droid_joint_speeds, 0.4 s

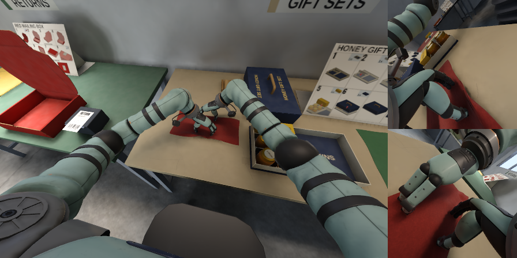R joints 71 8 -34 48 95 -86 -31, 579 63 12, 1 1 -100, -1 100 1, 56, tips 12 5 104, 17 74 105, 3 74 105. L joints 52 35 -38 92 104 -88 -17, 495 67 13, 0 -1 -100, -1 100 -1, 56, tips 12 -5 104, 17 -74 105, 3 -73 105. Torso joints 201. Base. Camera 162 19 511, 56 16 -81, 22 -97 -4

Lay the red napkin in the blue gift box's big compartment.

[0.00, -0.01, 0.00, -0.02, 0.00, 0.01, -0.02, 0.46, 0.000, 0.018, 0.000, 0.001, -0.013, 0.000, 0.002, -0.017, -0.002, 0.00, 0.00, 0.00, -0.01, 0.00, 0.00, 0.00, 0.47, 0.000, -0.018, -0.001, 0.000, 0.021, 0.000, 0.000, 0.018, -0.001, 0.000, 0.000, 0.000, 0.000]
